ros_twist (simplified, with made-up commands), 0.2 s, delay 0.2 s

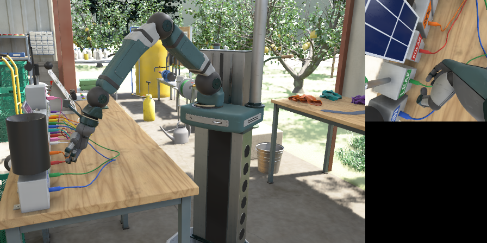R 682 -170 80, 80 23 -55, -37 -52 -77, 11, tips 17 29 106, 18 65 108, 6 44 73. Base. Camera 1286 722 482, -79 -55 -25, -57 82 1

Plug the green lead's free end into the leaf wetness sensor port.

twist: {linear: {x: -0.113, y: 0.109, z: 0.125}, angular: {x: -0.01, y: -0.01, z: 0.13}}
gripper: {position: 0.025}
thumb: {thumb_x: 0.000, thumb_y: 0.000, thumb_z: 0.000}
index: {index_x: 0.000, index_y: 0.000, index_z: 0.000}
middle: {middle_x: 0.000, middle_y: 0.000, middle_z: 0.000}
cmd_vel: {linear: {x: 0.000, y: 0.000}, angular: {z: 0.00}}
